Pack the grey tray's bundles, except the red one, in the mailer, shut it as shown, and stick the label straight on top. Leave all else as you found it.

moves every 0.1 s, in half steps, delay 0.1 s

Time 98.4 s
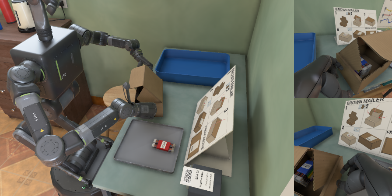C540 R497691456501574567600500499009t515530625i516563626m506544574r490540566l479539560e413662372 L490692524486577437404507529040t515491624i515415625m506457574r490460566l478461560e414666612

L500498500
R499498503500502500500 L500498496
R500498509 L500498491500502500500
R498498514e507498505 L500498487
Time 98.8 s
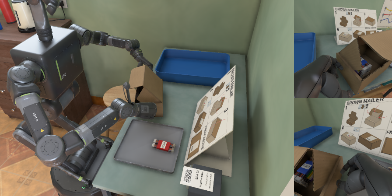C540 R497691456501574567600500498009t515530625i516563626m506544574r490540566l479539560e413662372 L491692524486577437404506529040t515491624i515415625m506457574r490460566l478461560e415666612

R499498516500502500500 L499500485500502500500
R499498512500506500500 L507498487500504500500
R499498503500510500500 L522498491500510500500
R502500499502512499500 L533498490500514500500
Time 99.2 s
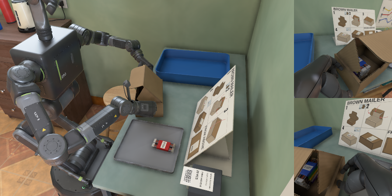C540 R498691459503575566600500495008t514530625i515563626m506544574r490540566l479539560e415662373 L491692522485577438405507531039t515491624i514418625m506457574r490460566l478461560e418666612

R504500498502512499500 L536498491500516500500i502496501
R504500500503512501500i500500499 L536498491500516500500i502495501
R504498500501514502500t502500499 L535498489500514500500i503495501
R503498501500514500500 L537498488497514499500i503494500
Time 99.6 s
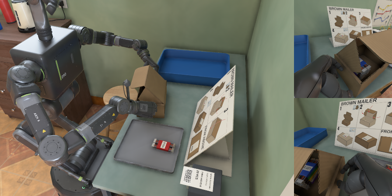C540 R499692458509575566599500486008t514530625i515563626m506544574r490540566l479539560e414664374 L499692521479577440409506540039t515491624i514418625m506457574r490460566l478461560e427667609

R503498501502514499500 L536498486497516499500
R503498501502512499500t503500500 L534498487500516500500i503495500
R503498501502512499500 L534496487500516500500i503495500
R501498497502510499500i500500501 L525496492499512498500
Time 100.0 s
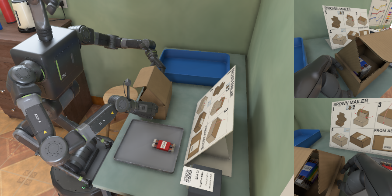C540 R500692457516575564597500475009t514530624i515563625m506544574r490540566l479539560e414667375 L507692520473577442413506549040t515491624i514415625m506457574r490460566l478461560e436670603

R497498490t503501501 L513496503
R494498488 L503496510498504501500
Rt501501501 Li501500500
Rt499500500 Li499503500
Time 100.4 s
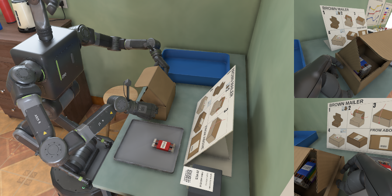C540 R501692455519574564596500471008t517530625i515564626m506544574r490540566l479539560e412668375 L511692520470577443416506554042t515491624i517411625m506457574r490460566l478461560e440672600

R499498498t498500500 Li498503500
Li498503500
R496490497497506495500 L499488498498496505500t500507500i499495500
R495476498497514486500 L500470496493488517500t500510500i500491500
R493466499497520481500e495518507 L500456496489482526500i500492500
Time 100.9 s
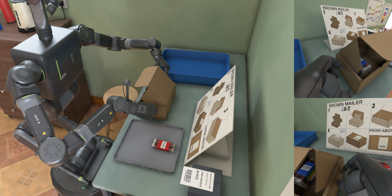C540 R501691454521575563595498470008t515531625i515564626m506544574r490540566l479539560e412669375 L511691520468575442415505553042t515492624i515414625m506457574r490460566l478461560e440671600

R491464500496522479500e497520511 L500452496486480530500
R495470507496518484500 L502452495486482530500t500501500
R499478516499510489500 L502452495487482531500
R502492517500504496500 L504454494487482531500
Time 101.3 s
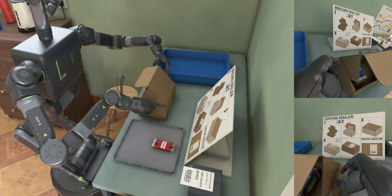C540 R500684455540572557589485457008t515531625i515564626m506544574r490540566l479539560e411673378 L512681519463562431409491541055t515501624i515406625m506457574r490460566l478461560e442669600

R502506513 L507452492488482529500
R501514506 L506454490488482529500
R499518503 L504456487487484527500
R498516501 L499464480490486521500
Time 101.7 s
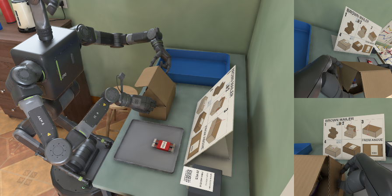C540 R501685458542571556588483455008t515531625i515564626m506544574r490540566l479539560e413675380 L513671517460546420408473530055t515501625i515406625m506457574r490460566l478461560e444666601

Rt498498500 L493478472495492512500
Rt496497500 L487492466498496505500
Rt495496500 L483500462
L485502467
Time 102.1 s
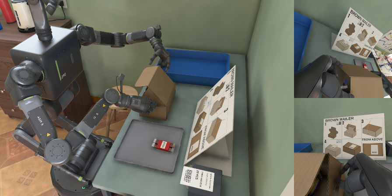C540 R501685458543571556588483455006t518533624i515564626m506544574r490540566l479539560e412676381 L512666512462538416410465525055t515501625i515406625m506457574r490460566l478461560e446666600

Rt494495501 L494500483
Rt493495501
hold
Rt492494501
Rt492494501
